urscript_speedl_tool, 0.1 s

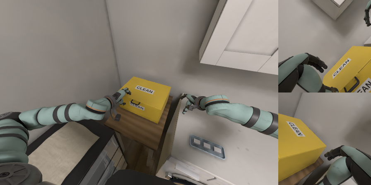R 250 426 360, -24 95 20, 11 -17 98, 81, tips 12 -11 103, 18 88 104, 3 90 105. L -77 382 374, 26 84 48, -40 54 -74, 50, tips 13 -8 104, 18 -71 106, 3 -71 105. Base. Head 12 38. Camera 677, -1 67 74, 100 1 0

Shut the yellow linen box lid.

speedl(in_tool([0.000, 0.000, 0.000, 0.00, 0.00, 0.00]), a=5) # right
rq_move(1) # right
set_thumb([0.000, 0.000, 0.000]) # right
set_index([0.000, 0.000, 0.000]) # right
set_middle([0.000, 0.000, 0.000]) # right
speedl(in_tool([-0.002, 0.000, -0.008, -0.04, -0.03, 0.00]), a=5) # left
rq_move(8) # left
set_thumb([0.000, 0.054, -0.005]) # left
set_index([0.000, -0.039, -0.004]) # left
set_middle([0.000, -0.053, 0.001]) # left
set_base([0.000, 0.000, 0.00])
set_head([0.00, 0.00])
